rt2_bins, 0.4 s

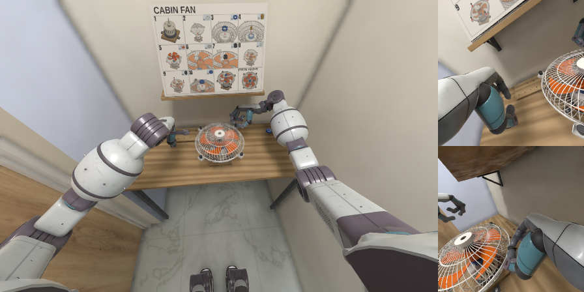R 741 -154 155, -48 56 -68, 74 67 3, 1, tips 25 42 133, 27 71 135, 9 56 78. L 615 164 216, 14 1 -99, -98 -13 -14, 7, tips 24 -39 133, 26 -78 135, 9 -55 93. Base. Head -5 51. Camera 140 -7 732, 62 -6 -78, -9 -100 0

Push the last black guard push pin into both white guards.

0 128 128 127 128 128 128 254 128 132 126 129 125 126 128 128 128 128 128 128 128 128 128 240 128 128 128 128 128 128 128 128 128 128 128 128 128 128
